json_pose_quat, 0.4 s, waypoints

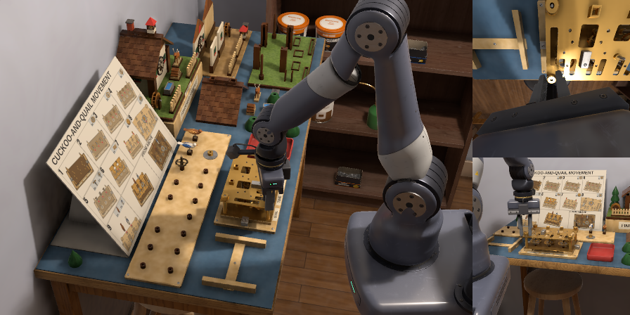R 344 -131 84, -1 0 -100, 6 -100 0, 20. Camera 461 956 1160, -3 -76 -65, -100 3 0
{"arm": {"position": [0.344, -0.131, 0.084], "rotation": [0.001, -0.999, -0.032, 0.004], "gripper": 0.020}}

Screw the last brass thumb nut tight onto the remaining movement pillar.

{"arm": {"position": [0.343, -0.130, 0.083], "rotation": [0.000, -0.870, -0.493, 0.004]}}
